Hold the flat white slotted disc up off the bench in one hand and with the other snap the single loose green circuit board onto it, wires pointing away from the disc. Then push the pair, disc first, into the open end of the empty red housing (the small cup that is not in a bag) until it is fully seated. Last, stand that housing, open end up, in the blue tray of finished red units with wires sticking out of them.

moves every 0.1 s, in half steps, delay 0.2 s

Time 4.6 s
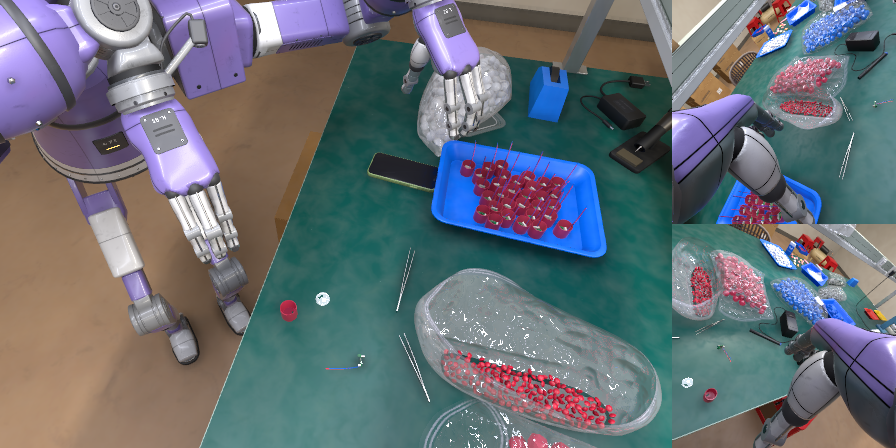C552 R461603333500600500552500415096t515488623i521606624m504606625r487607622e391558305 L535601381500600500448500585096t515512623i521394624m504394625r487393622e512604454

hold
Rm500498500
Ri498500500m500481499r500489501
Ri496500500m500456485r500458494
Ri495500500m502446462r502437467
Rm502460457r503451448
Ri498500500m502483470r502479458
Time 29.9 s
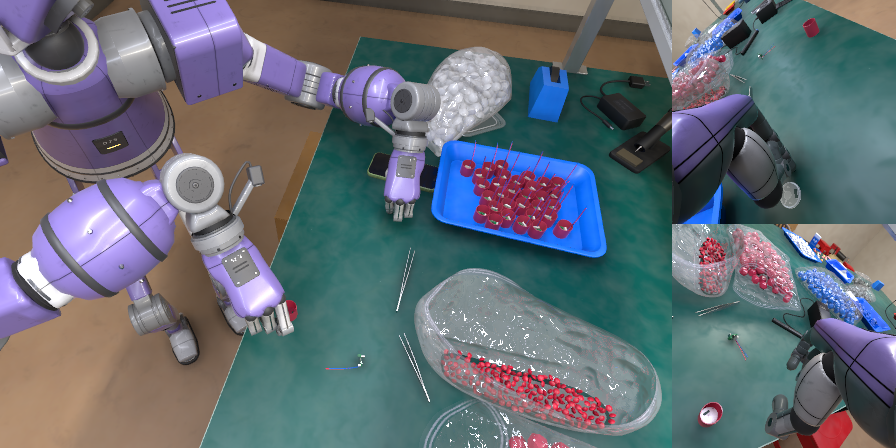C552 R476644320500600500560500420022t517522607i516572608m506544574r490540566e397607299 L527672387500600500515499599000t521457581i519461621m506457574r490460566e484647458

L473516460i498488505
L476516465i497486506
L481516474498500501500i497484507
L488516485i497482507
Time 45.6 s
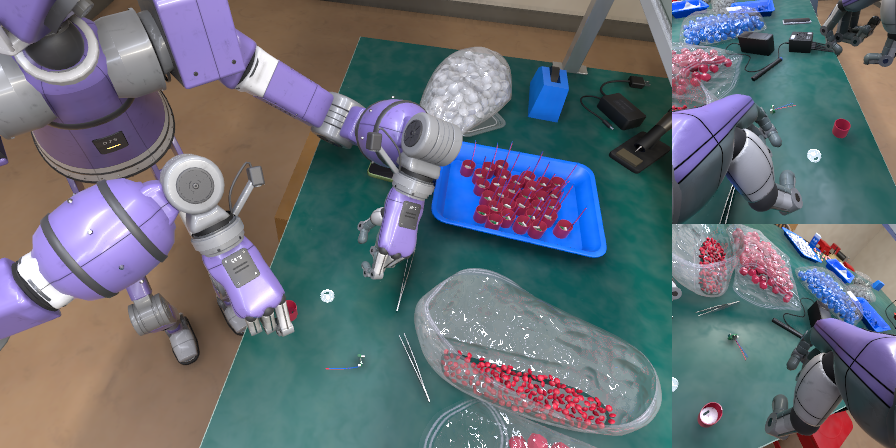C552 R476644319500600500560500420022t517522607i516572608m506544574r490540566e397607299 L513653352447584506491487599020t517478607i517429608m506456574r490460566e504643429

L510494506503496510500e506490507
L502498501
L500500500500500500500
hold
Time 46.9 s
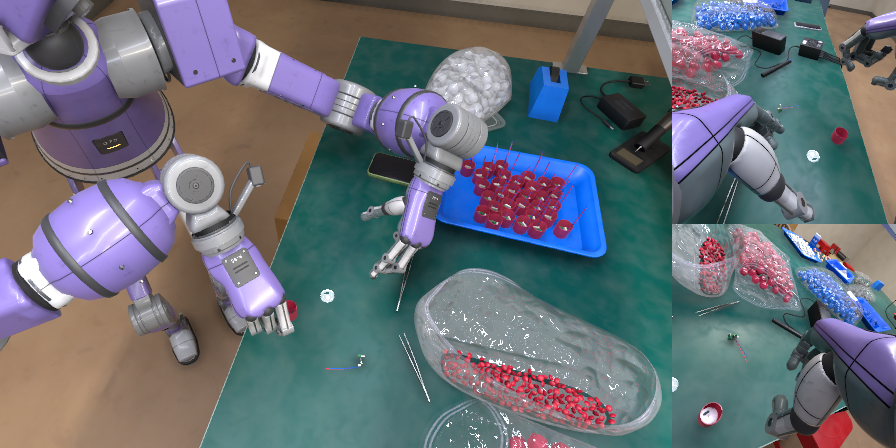C552 R476644320500600500560500420022t517522607i516572608m506544574r490540566e397607299 L516650354438578506487483598094t517510624i522396625m504404626r490460566e506640430

hold
R501500502 L500500500501500502500t500497501i500504501m501503500
R506504507 L502498501506498509500t500492501i500509501m500509500
R512508515500502500500 L502494501513496517500t500487501i500511500m500512500e515478496
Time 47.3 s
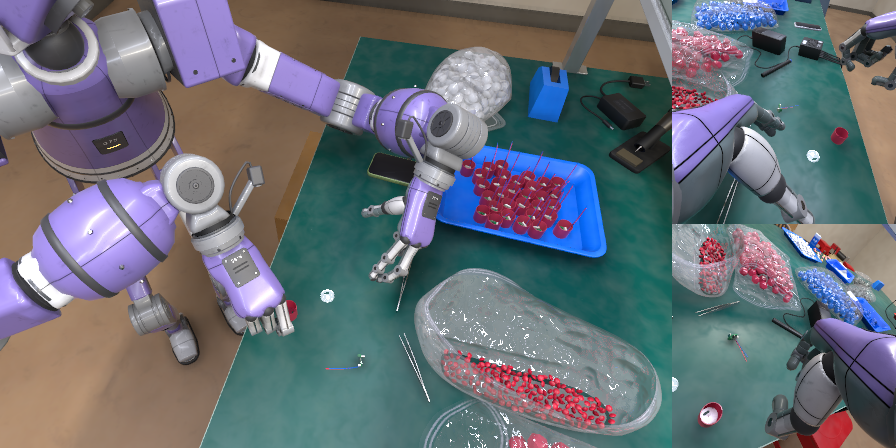C552 R476644320500600500560500420022t517522607i516572608m506544574r490540566e397607299 L516650354437578506487483598096t515511623i523397625m506394625r490460566e506640430

R520514521500504500500 L507490502517494526500t500487500i500508499m500512500e522468496
R523516525500504500500 L507488504520494530500t500489500i500508499m500512500e525462493
R524516527500504500500 L508488506523494531500t500488500i500511500m500512500e522464490
R522516527500504500500 L508488506523492531500t500486500i500512500m500512500e520466488
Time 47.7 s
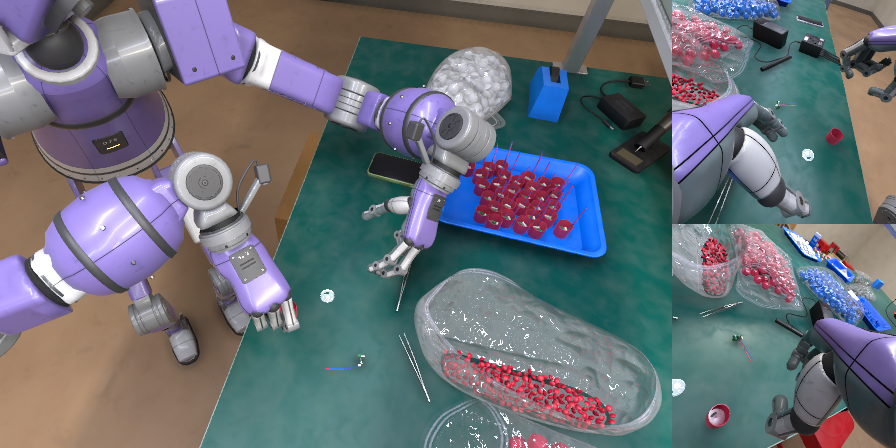C552 R479647323500600500558500419022t517522607i516572608m506544574r490540566e402608302 L516648355425566512488469594071t515496624i523410625m506410625r490460566e510635429

R522516527500504500500 L507488504523492533500t500488500i500512500m500512500e518466489
R522516527500504500500 L506488507521492532500t500499500i500501500m500501500e518470489
R524516527500504500500e529492521 L506488507521494532500t500495499i500503499m500503499r500500498e513476486
R524516527500504500500e529482521 L506490507521494532500t500498500i500504500m500504500r500500501e512480484
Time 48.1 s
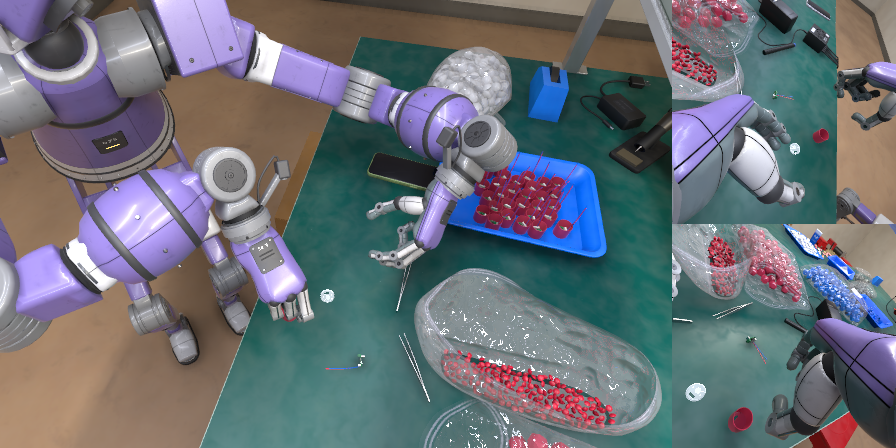C552 R483650328500600500556500417022t517522607i516572608m506544574r490540566e408610306 L517645356413547517492453588044t515483624i523423625m506423625r490460566e513628427

R523514525500504500500e527488522 L507490504523494531500t500497500m500505500r500500501e510482483
R522516527500504500500e525502524 L505490505523492531500i500500501m500500501r500500501e508484485
R524514527499504498500 L504488507523492531500t500494500i500502500m500502500r500500499e507486486
R524516527500504500500 L504490507523494531500t500499500i500501500m500501500r500500499e507486486
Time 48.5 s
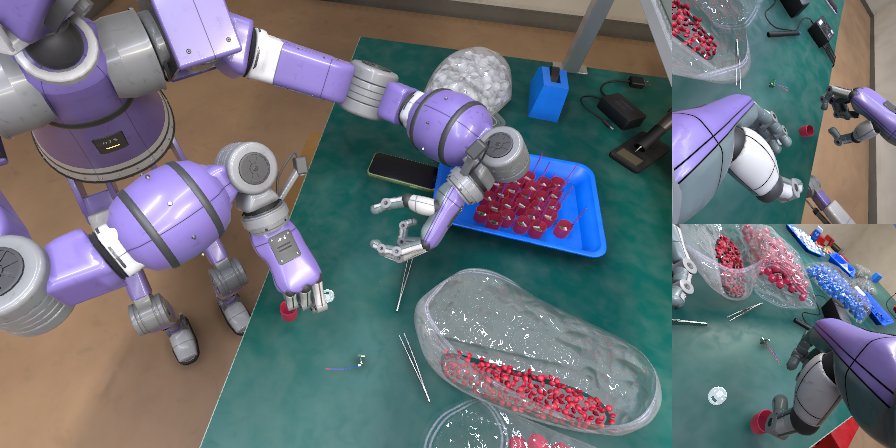C552 R488653333500600500554500416022t517522607i516572608m506544574r490540566e414608311 L518642358405524518500439579039t515481624i523426625m506426625r490460566e515624423

R524516527500504500500 L506490507523494531500t500497499i500504499m500503499
R521518525500504500500 L506490507521494532500t500502500i501500500m501500500
R518520522 L504488507521492532500m500499500r500500501e501496489
R515524519500504500500 L502490508523492533500i500499500m500499500e505484497
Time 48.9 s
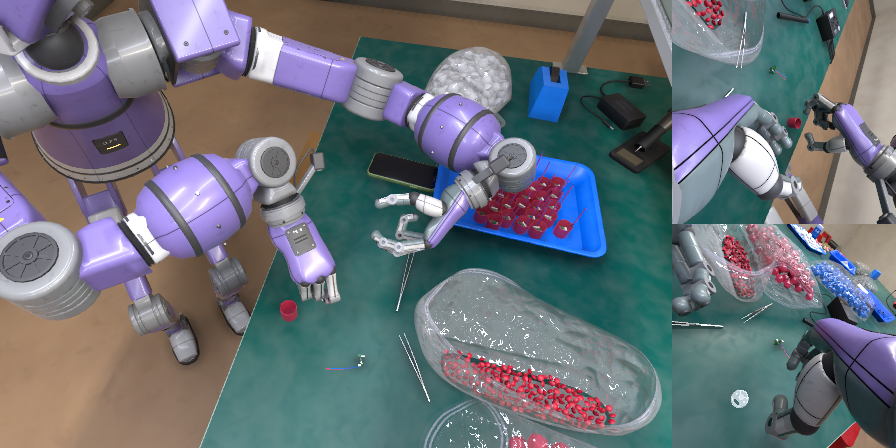C552 R493656339500600500551500414022t517522607i516572608m506544574r490540566e419610317 L519639359401500515511428568034t515478624i523428625m506428625r490460565e516622420

R511526511 L503488510523494531500e509476502
R506532509 L503490510523494531500e509474502
R503536503e498528509 L502488508521492532500e507474504
R501536502499502498500 L502490508520492530500e507476504
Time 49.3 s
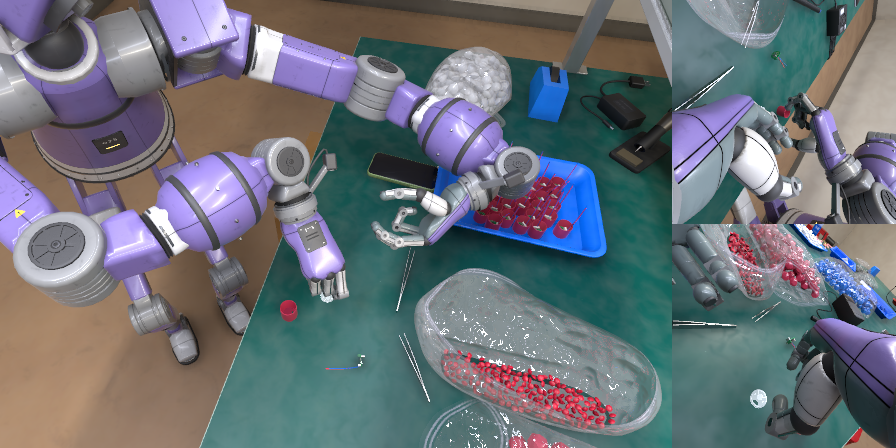C552 R496662342499600500549500413022t517522607i516572608m506544574r490540566e422612321 L520635361404472507527421555037t515479624i524427625m506427625r490460566e517618420

R501530502 L502492506517496524500e503480503
R500518500 L502494506513498517500e504486501
R500508500 L501498502506498509500
R500504500
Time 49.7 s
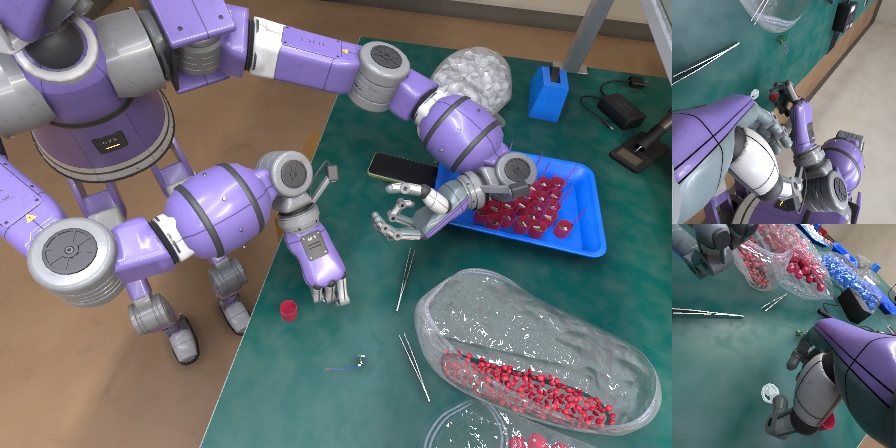C552 R497668343500600500548500412022t517522607i516572608m506544574r490540566e421617322 L520633361410457500538421547037t515479624i524427625m506427625r490460566e519614420

R500502500
L500500500
hold
hold
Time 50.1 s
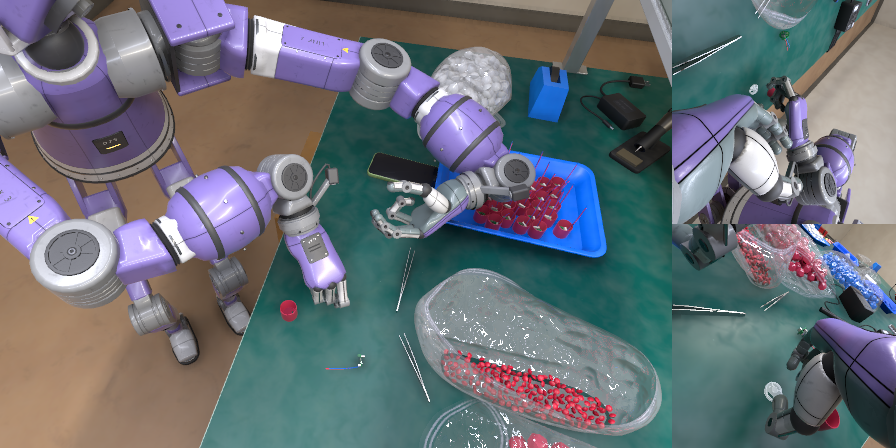C552 R496669343500600500548500412022t517522607i516572608m506544574r490540566e421617322 L520632362411455498539421546037t515479624i524427625m506427625r490460566e519614421

hold
R500504500
R500510500
R500512500
R500512500
R500512500
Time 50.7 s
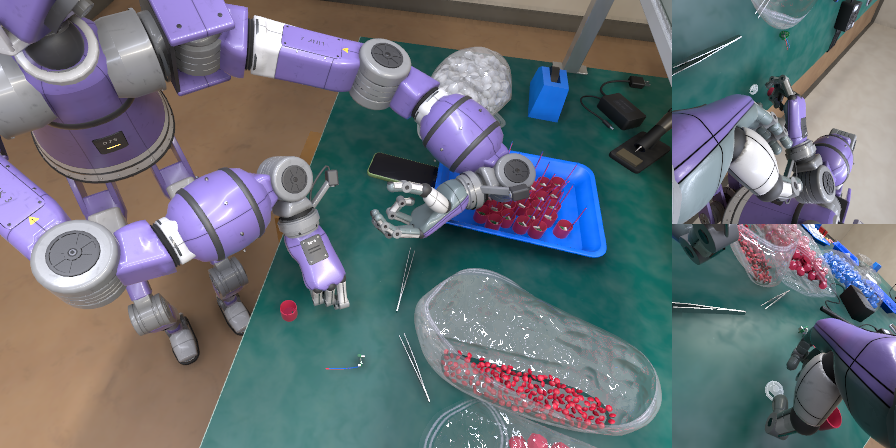C552 R496670343500600500548500412022t517522607i516572608m506544574r490540566e421618322 L520632362411455498539420546037t515479624i524427625m506427625r490460566e519614421

R500512500e497516505
R500512500e496522507
R500512500e496522507
R500512500
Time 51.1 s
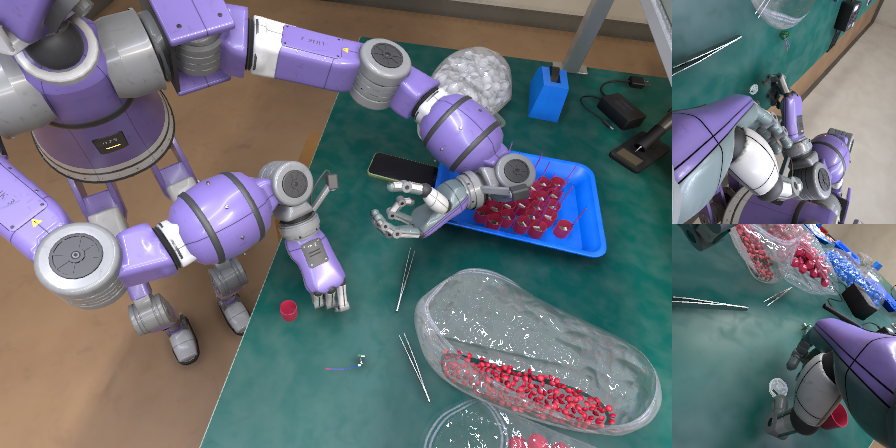C552 R496673343500600500548500412022t517522607i516572608m506544574r490540566e420621323 L520632362411455498539421546037t515479624i524427625m506427625r490460566e519614421

R500512500
R500512500
R500512500
R500512500
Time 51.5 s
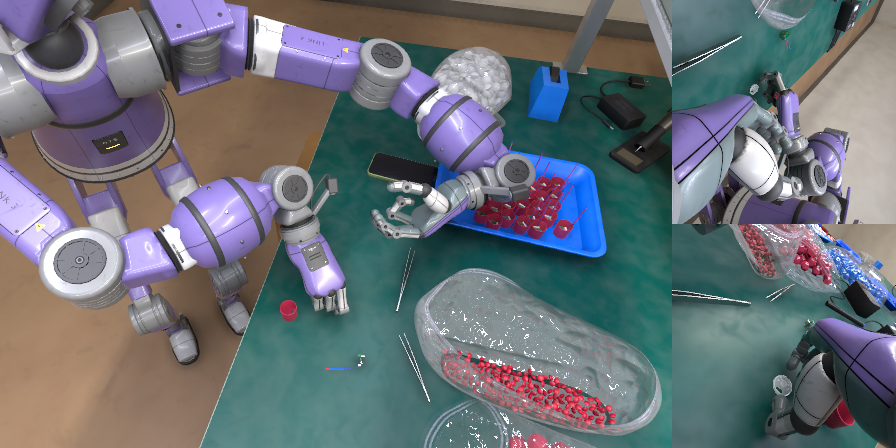C552 R496675343500600500548500413022t517522607i516572608m506544574r490540566e420623324 L520632362411455498539420546037t515479624i524427625m506427625r490460566e519614421

R500510500
R500500500
hold
hold
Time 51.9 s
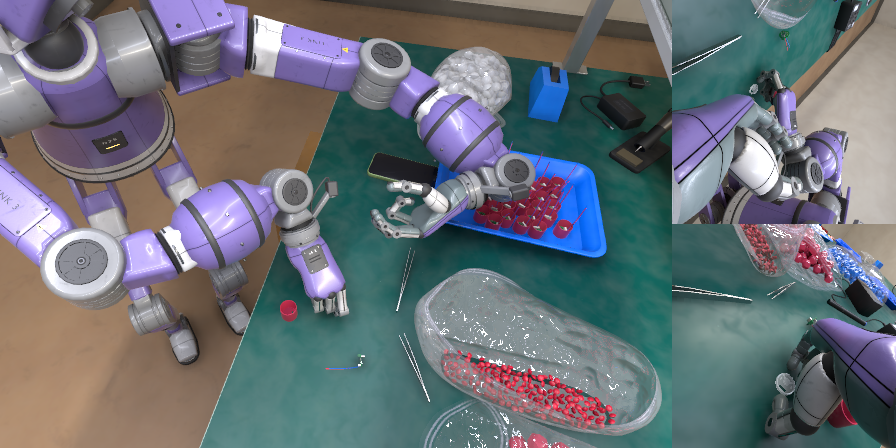C552 R496676343500600500548500412022t517522607i517573608m506544574r490540566e420624324 L520632362411455498539420546037t515479624i524427625m506427625r490460566e519614421

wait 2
R500500500
Rt500503500i500497500
Rt500505500i501495500
Ri501495500
Ri500495500
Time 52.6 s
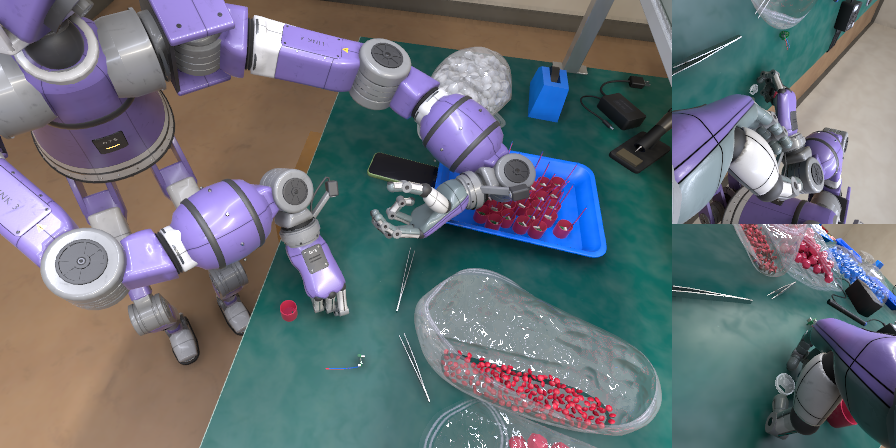C552 R496676343500600500548500412018t517524607i517570608m506544574r490540566e420623324 L520632362411455498539420546037t515479624i524427625m506427625r490460566e519614421

Rt500502500i500495500
Ri500495500
Rt501502500i501495500
Rt501503500i501495500
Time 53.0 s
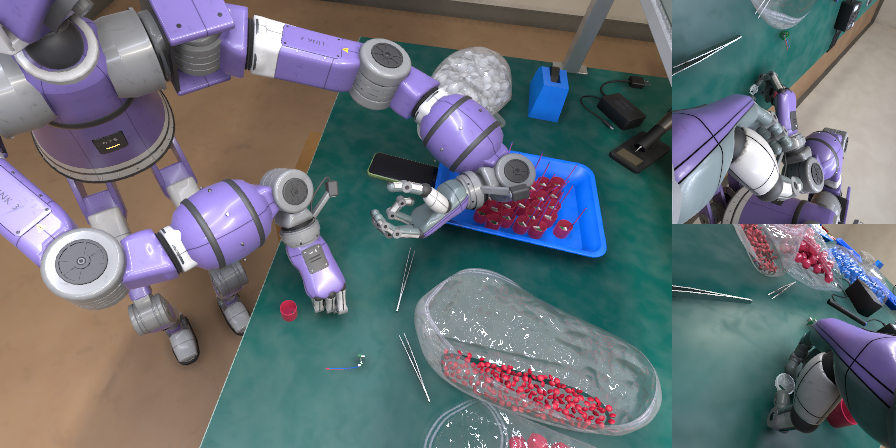C552 R496676343500600500548500412011t517527607i518564608m506544574r490540566e420623324 L520632362411455498539420546037t515479624i524427625m506427625r490460566e519614421

Rt500500499i500499499
R500502500t499502498i500497498m500500497r500500498
Rt500503498r500500497
R500502500501500502500i501496499m500500497r500500497
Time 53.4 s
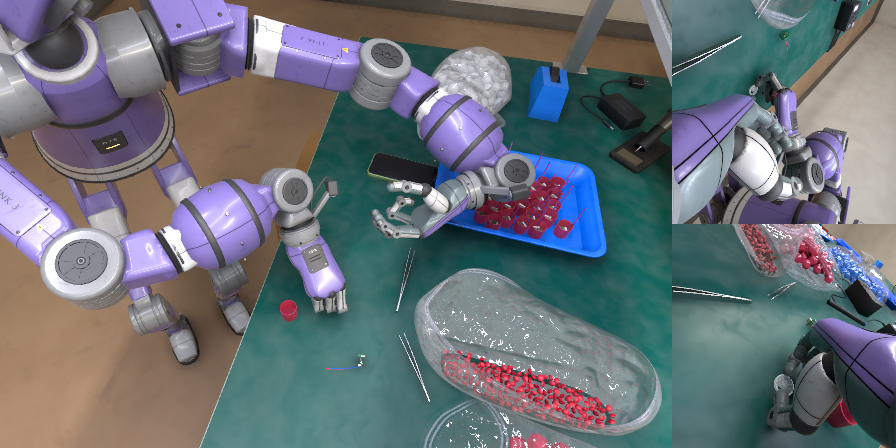C552 R497676343500600500548500413011t517527606i518562608m506544574r490540566e420623324 L520632362411455498539420546037t515479624i524427625m506427625r490460566e519614421

Rt500503499m500500497r500500497
Rm500500497r500500497
Rm500500497
R500504500m500500497r500501498
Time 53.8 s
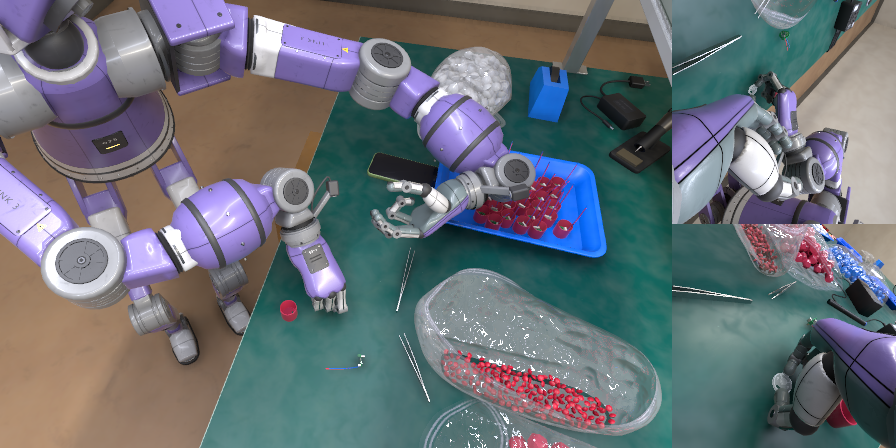C552 R497676343500600500548500412010t518529607i518563608m506544569r490540561e420623324 L520632362411455498539420546037t515479624i524427625m506427625r490460566e519614421

hold
R500500500
R500496500
R500492500
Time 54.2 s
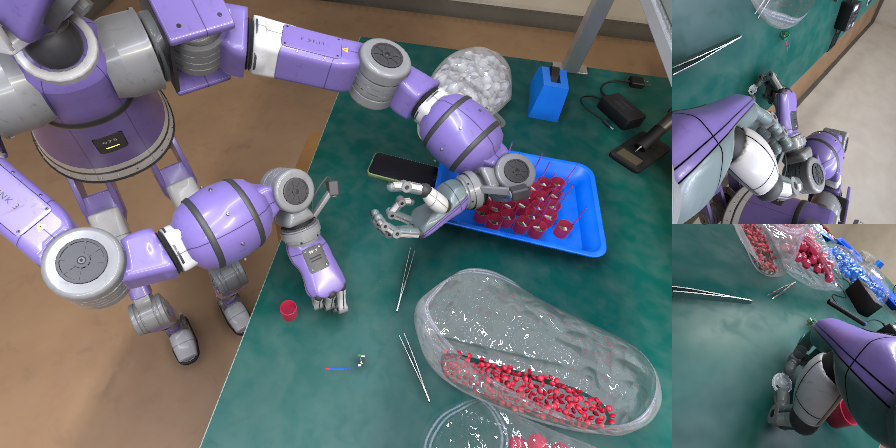C552 R497676343500600500548500412010t518529607i518563608m506544566r490541560e420623324 L520632362411455498539420546037t515479624i524427625m506427625r490460566e519614421

R500486500
R500480500
R500484500
hold
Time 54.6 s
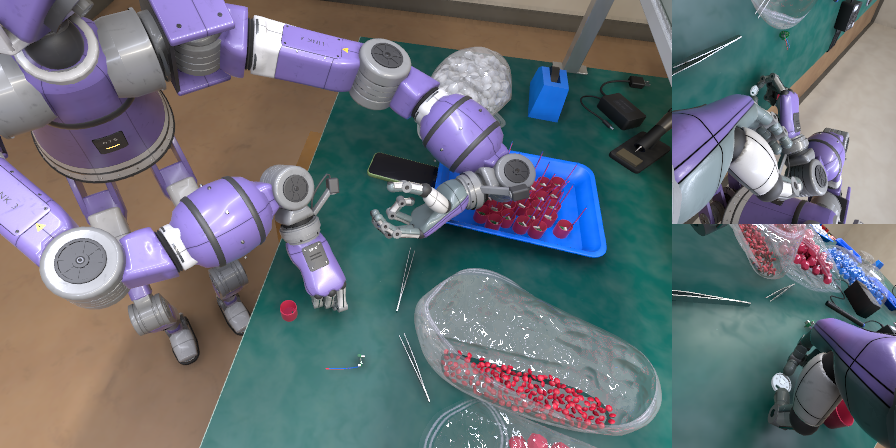C552 R496673343500600500548500412010t518529607i518563609m506544566r490541560e420622324 L520632362411455498539421546037t515479624i524427625m506427625r490460566e519614421

hold
hold
R498476501502500493500 L490502492503498505500
R496452499507500488500 L477504483507498511500
R490434492511500478500 L466504474513498517500
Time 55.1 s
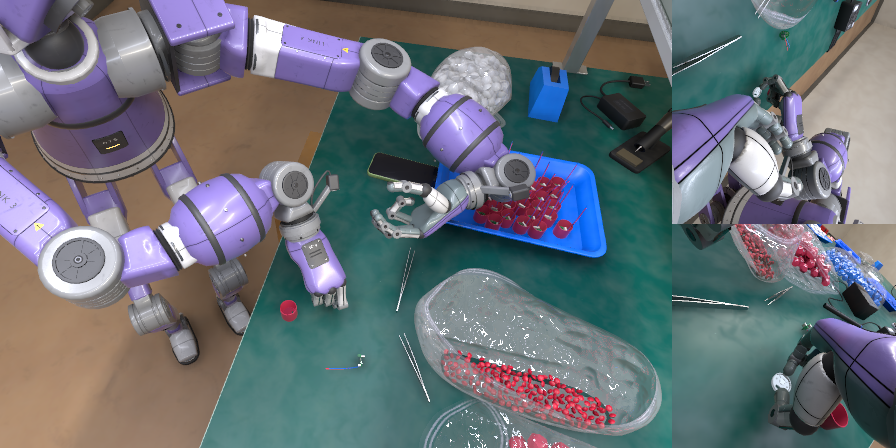C552 R496672343500600500548500413010t518529607i518563609m506544566r490541560e420622323 L520632362411455498539421546037t515479624i524427625m506427625r490460566e519614421

R485430490513500472500e465476445 L461504469513496519500
R482428488516500467500e460458436 L458506468516494521500
R483428490516500467500e459448439 L459506470516494521500
R483430490516500469500e455466448 L459506470516496521500e483542515
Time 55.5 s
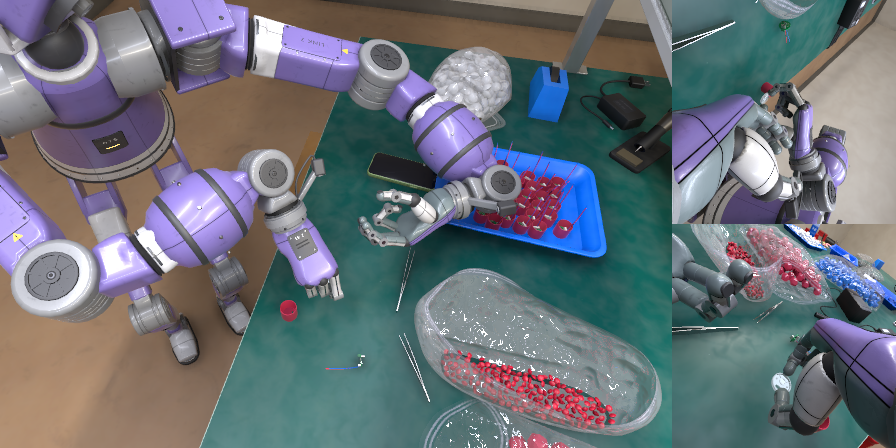C552 R494657341520598509548498412010t518529607i518563609m506544566r490541560e413617313 L512633355418443490549422540037t515479624i524427625m506427625r490460566e517618424

R483430490516500469500e451486457 L458504468514496521500e483542513
R483432490518498468500e451500464 L458506468516494521500e483540513
R485430490518498466500e449504466 L458504468516494521500e483536513
R485432490516500467500e453506471 L459504470514494521500e482534509
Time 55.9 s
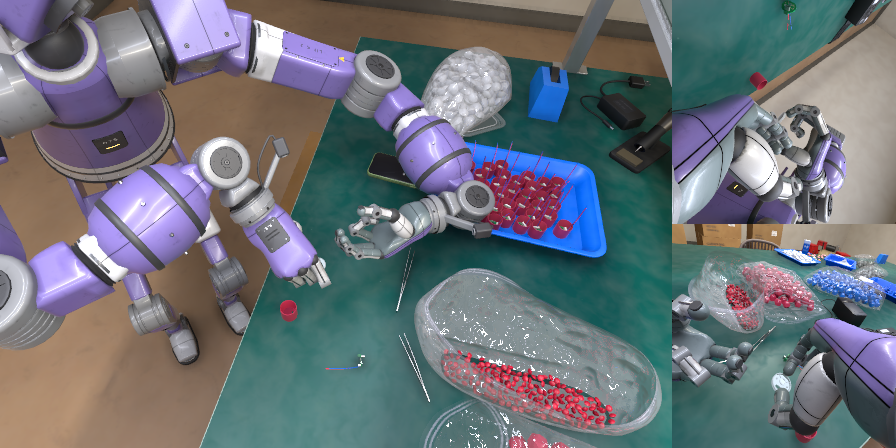C552 R492642340542589520548497412010t518529607i518563609m506544566r490541560e403612303 L504634348428434481559426533037t515479624i524427625m506427625r490460566e514626427

R485436490514500469500 L461502471513496519500e482532509
R495462495511500478500 L471498479510496514500e487522506
R505492503506500490500 L480494487506498507500e493514504
R510504506 L490494492e495510503
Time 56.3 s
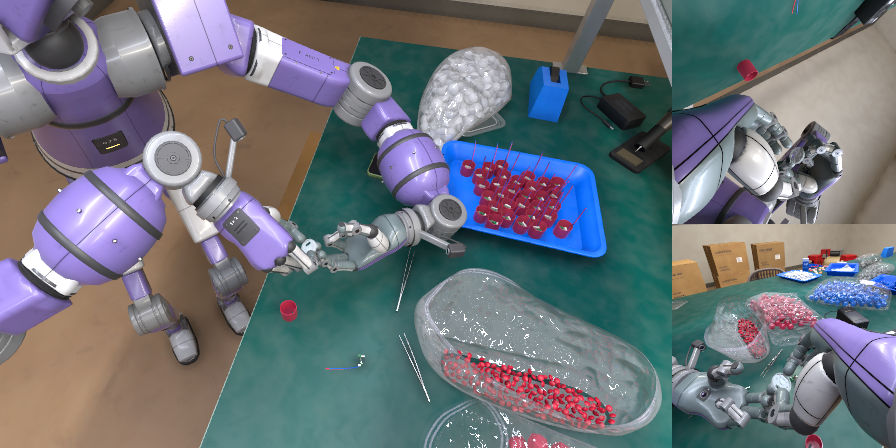C552 R490630338558577527548495412010t518529607i518563609m506544566r490541560e395614299 L497634343436428473567431528037t515479624i524427625m506427625r490460566e511632429

R507506502499500498500 L493498496e496510501
L498498499500500500500
hold
R501500502
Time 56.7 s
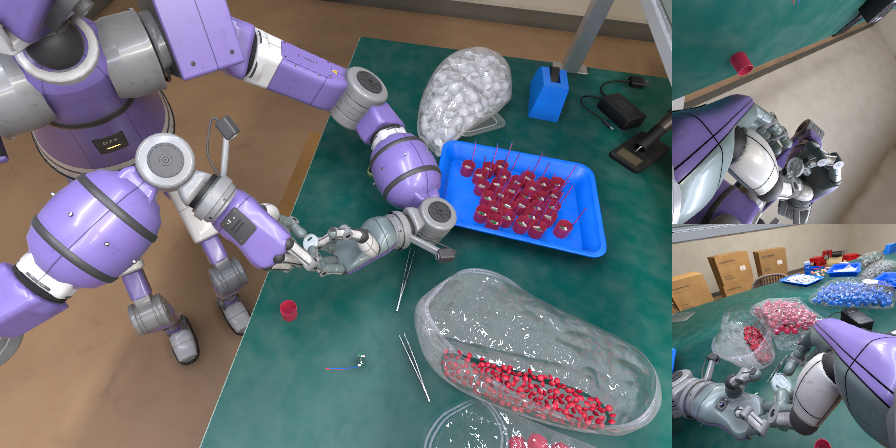C552 R491630339560575528547495412010t518529607i518563609m506544566r490541560e395615299 L495633341438427471568432528037t515479624i524427625m506427625r490460566e510634429

L500500500
hold
hold
L496496499
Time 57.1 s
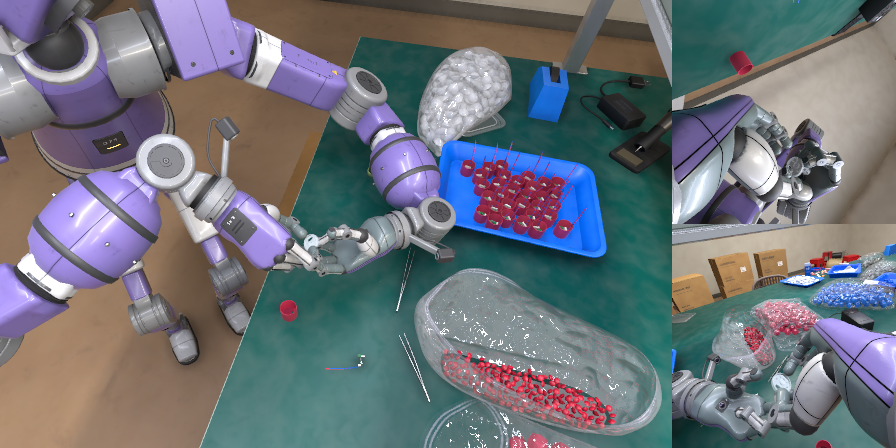C552 R491630339560575528547495412010t518529607i518563609m506544566r490541560e395615300 L495633341438427471568432528037t515479624i524427625m506427625r490460566e510634429

L493494496501498502500e495508503
L490490494501498504500e491512505
L486490493501498504500e491512505
L488490495e493508504
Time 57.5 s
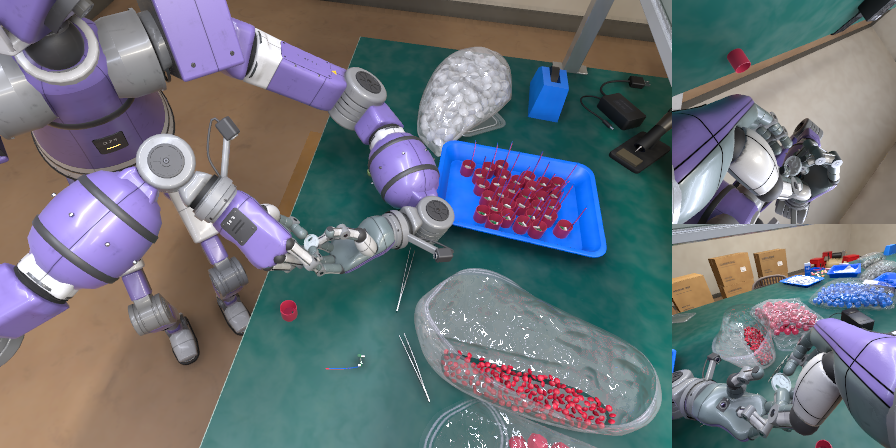C552 R491630339560575528547495412010t518529607i518563609m506544566r490541560e395615300 L494631341439426471568433528037t515479624i524427625m506427625r490460566e509635430

L493494496501500502500e494510502
L497496497
hold
hold
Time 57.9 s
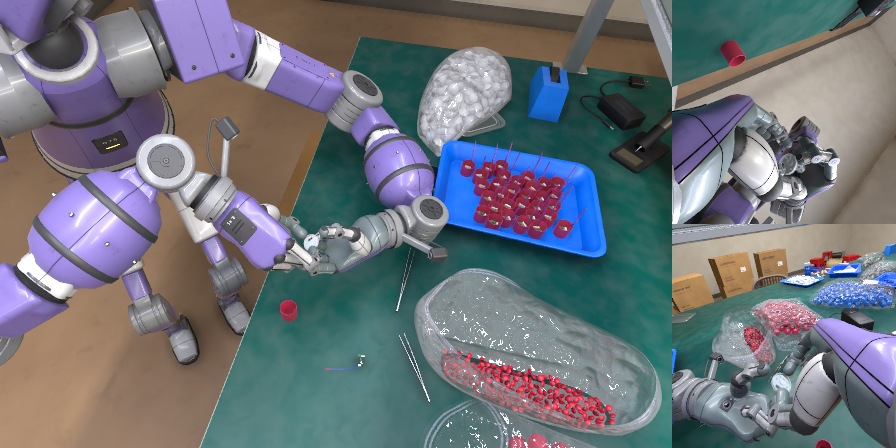C552 R491630339560575528547495412010t518529607i518563609m506544566r490541560e395615300 L492630340440425470569433528037t515479624i524427625m506427625r490460566e508637430

Lt500497500i500502500m500502500
Rt500501499i501495497r500501499 Lt500495500i500504500m500504500
Lt500495500i500504500m500504500
Lt500496500i500504500m500504500
Lt500496500i500504500m500504500
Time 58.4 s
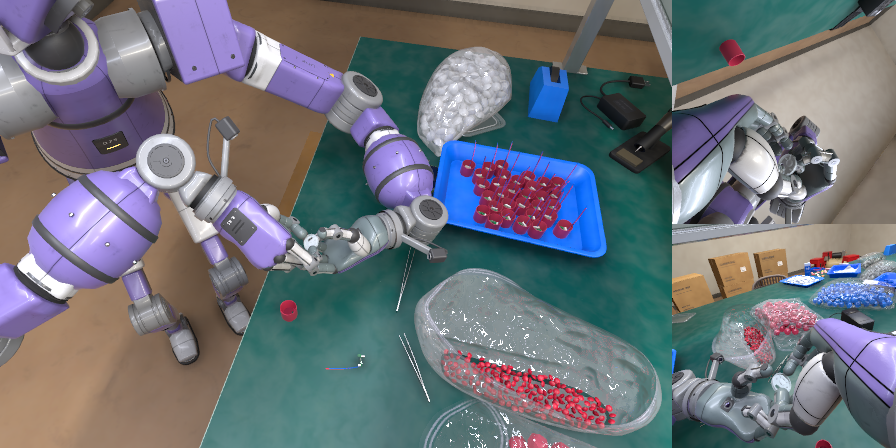C552 R491630339560575528547495412010t518529607i518563608m506544566r490542559e395615300 L492630340440425470569433528030t515475624i524431625m506430625r490460566e508637430

Lt500496500i500504500m500504500
Lt500501500i500504500m500504500
Li500504500m500504500
Li500504500m500504500
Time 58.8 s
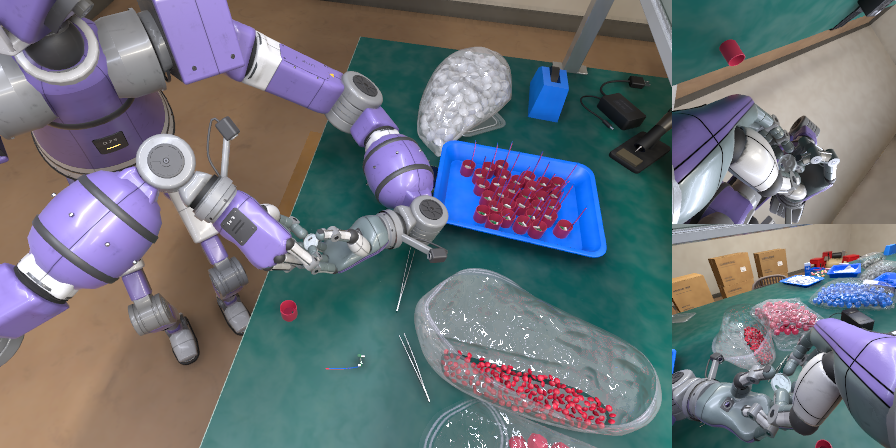C552 R491630339560575528547495412010t518528607i518563608m506544566r490542559e395615300 L492630340440425470569433528022t515473625i524436625m506436625r490460566e508637430

Li500504500m500505500
Li500505500m500499500
Li500505500
Lt500495499i500501499m500503499r500500499
Lt500489498i499503498m500506498r500500497
Lt500491498
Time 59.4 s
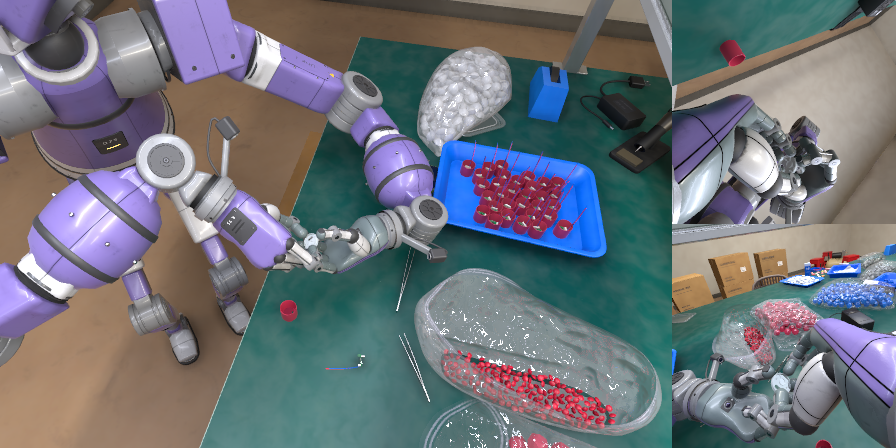C552 R491630339560575528547495412010t518528607i518562608m506544566r490542559e395615300 L492630340440426470569433528020t515474624i524441626m506437625r490460566e508637430

Lt500491498i499504498r500500497
Lt501490498i499505499m499506498r500500497
Lt501489498r500500497
Lr500500497
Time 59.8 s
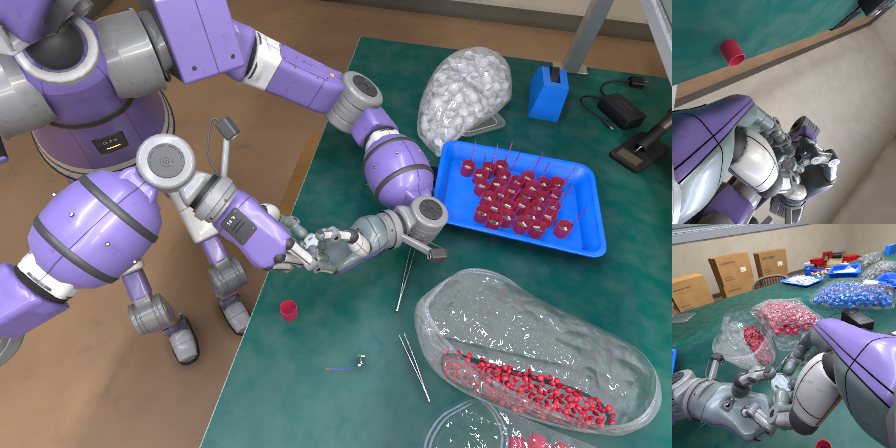C552 R491630339560575528547495412010t518528607i518562608m506544566r490542559e395615300 L492630340440425470569433528018t515472624i524440625m506438625r490460562e508637430

Ri500497499 Lt500490497i499505498m500506498r500499497
Rt500501500i500499500
Rt500499500i500501500 Lr500499497
Rt500498500
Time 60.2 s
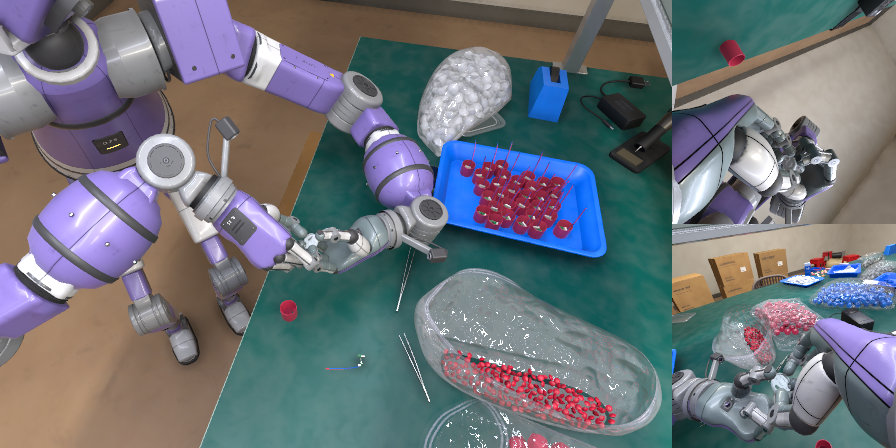C552 R491630339560575528547495412010t518528607i518562608m506544566r490542559e395615300 L492630340440425470569433528017t516472624i524441625m506438625r490459558e508637430

Rt500497500i500503500
Rt499495500i499506500m500500502r500499502 Lr500499499
Ri499506500m500500505r500499504
Rt499498499m500500506r500499505
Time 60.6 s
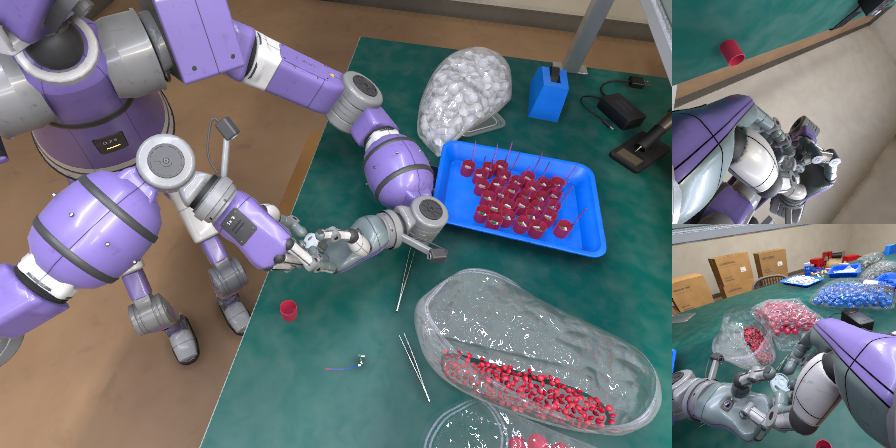C552 R491630339560575528547495412015t518525607i518566608m506544567r490542559e395615300 L492630340440425470569433528017t515472624i524441625m506438625r490458556e508637430

Rm500500505r500499505
hold
Rt500501500
R495494497m500500501
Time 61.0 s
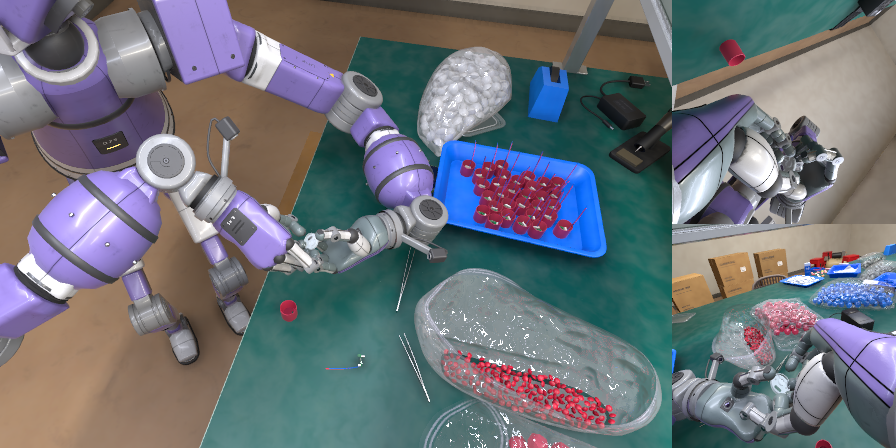C552 R491630339560575528547495412019t517523606i517570608m506544573r490540565e395615300 L492630340440425470569433528017t515472624i524441625m506438625r490457556e508637430

R490486494
R480474489
R474468486
R472466487
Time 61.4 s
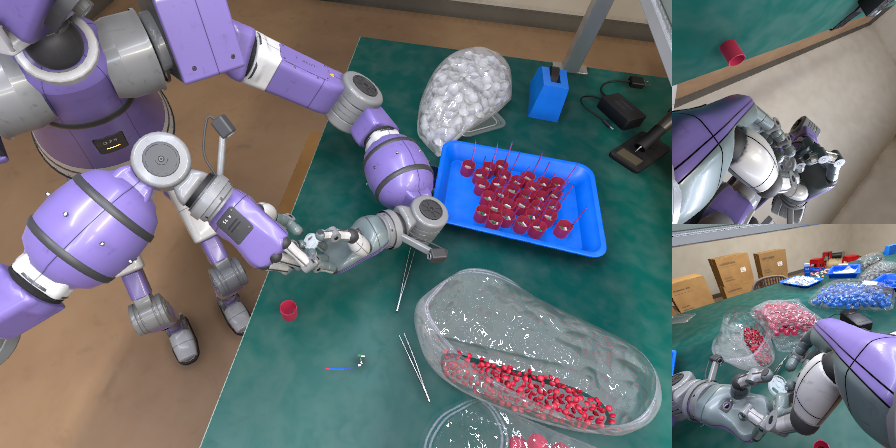C552 R489627338560575528547495412018t517524607i517570608m506544574r490540566e394614299 L492630340440425470569433528017t515472624i524441625m506438625r490457556e508637430

R477472490
R486482493
Lt500489497i499504499m500507497r500499500
hold
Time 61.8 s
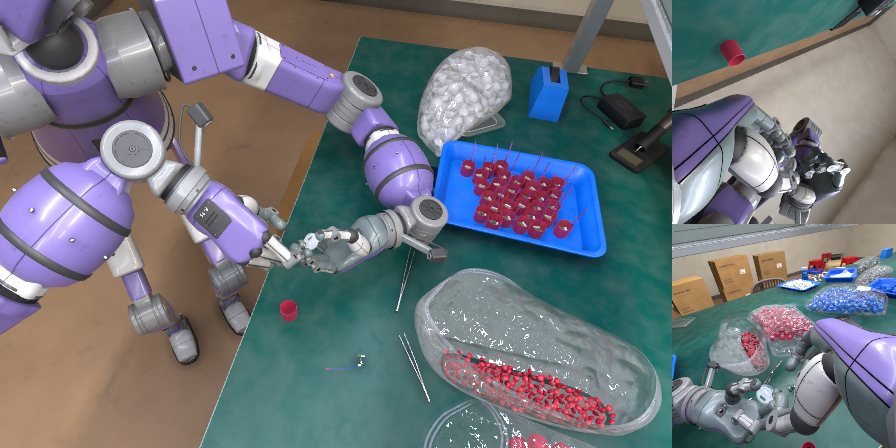C552 R484622336560575528547495412018t517524607i517570608m506544574r490540566e391611296 L492630340440425470569433528017t515472624i524441625m506438625r490457556e508637430

hold
Rt500499501i499502502
Rt501494508i498508510
Rt500482516i497521516
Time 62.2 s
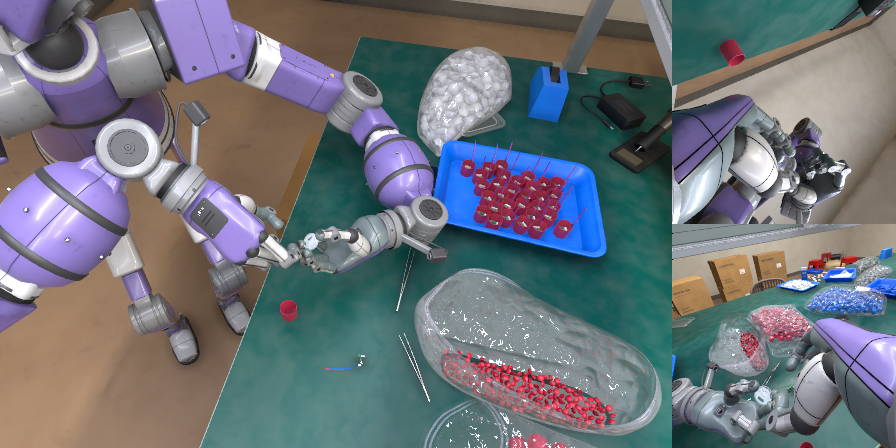C552 R484622336560575528547495412018t517524607i517570608m506544574r490540566e390611296 L492630340440425470569433528017t515472624i524441625m506439625r490457556e508637430

Rt500472515i499528513
Rt500473508i500522505
Rt498482501i501513499
hold
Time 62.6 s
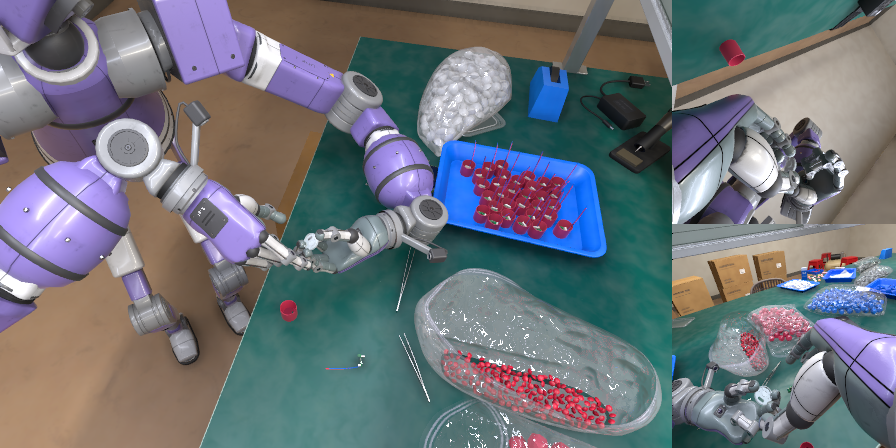C552 R484622336560575528547495412061t517496624i515601625m506544574r490540566e390611296 L492630340440425470569433528017t515472624i524441625m506439625r490457556e508637430

hold
hold
R485498492504504499500t499506501i500495501e486496493 L507494494498496499500
R468494482506510498500t499511501i500489501 L513488486495494497500e495510489
R457494472506514498500t500515501i500488501 L517480479493494498500e490518480
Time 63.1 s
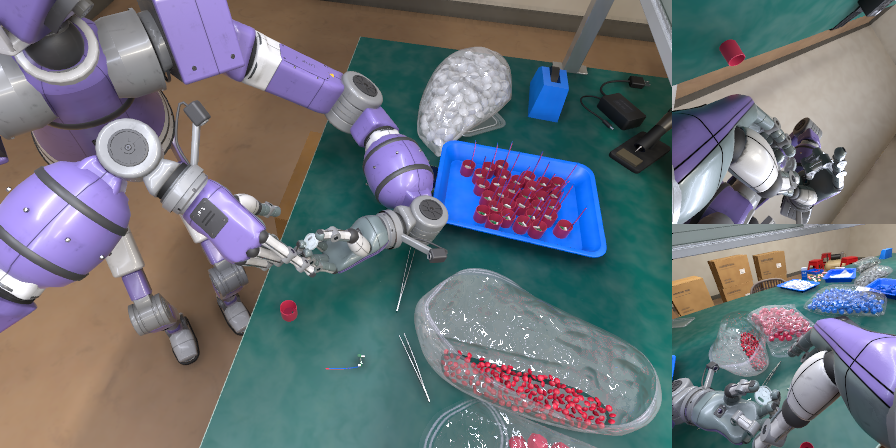C552 R484622336560575528547495412071t516488623i515605624m506544574r490540566e389611296 L492630340440425470569433528017t515472624i524441625m506439625r490457556e508637430

R456500468508516498500t500512500i500488500 L518478476491492498500e491522473
R471512469508516500500t500512500i500487500 L522476473491492496500e490520470
R490524472508516500500t500513500i500487500 L522476473491492496500e491518467
R514538474508516498500t500513500i500487500 L524476473491492496500e491516465
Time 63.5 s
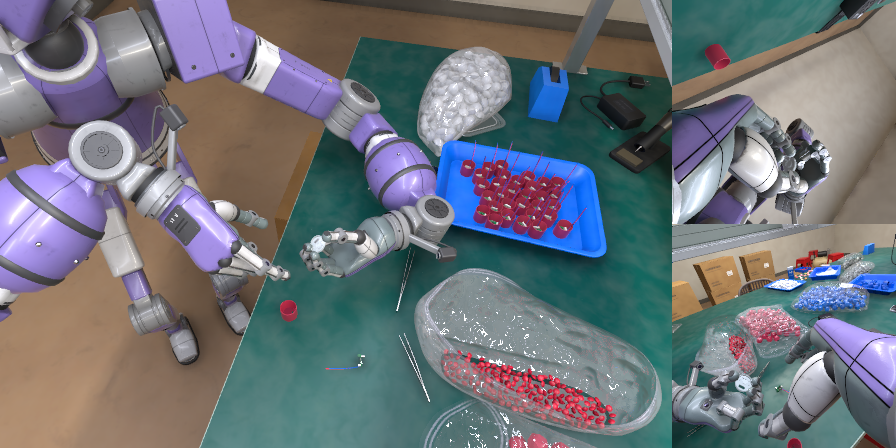C552 R476621329565572525537500407044t515506624i515587625m506544574r490540566e382612294 L496625335440425471566434536017t515472624i524441625m506439625r490457556e506640425

R526550474508516498500t500511500i500488500 L524478473491490496500e490516463
R534556474508516498500t500508500i500495500 L522476473491490496500e492514463
R535554476508514498500t500501500i500496500 L522476473491492496500e497506466
R535554476508514498500t500502500 L522476473491492496500
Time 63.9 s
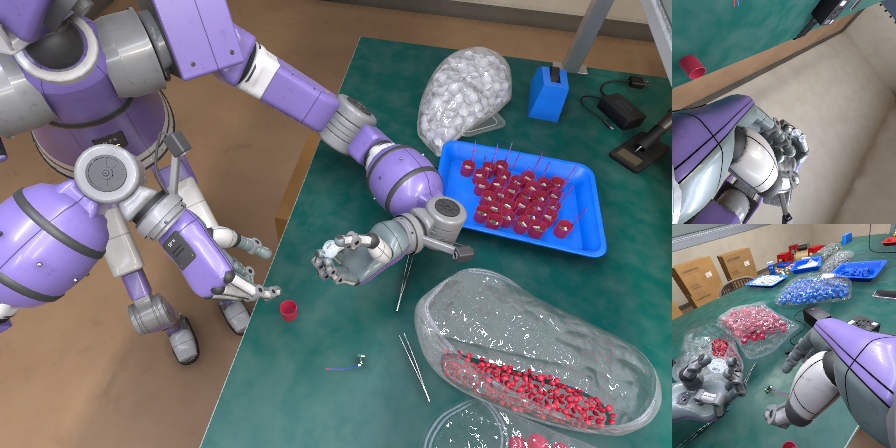C552 R479629324568570522527504404024t515520625i515573625m506544574r490540566e382618295 L500621330440425473562435544017t515472624i524441625m506439625r490457556e504644417

R536552474508516498500t500502499i500496499m500500499 L522476473491492496500
R534554474506516498500t500502500i500499500m499500500 L522476473493490498500
R535554476506516498500t500503500i500498500m500500499 L522476473493490496500
R536554478508514498500t500504500i500496500m500500497r500500498e518524520 L522476473491492496500
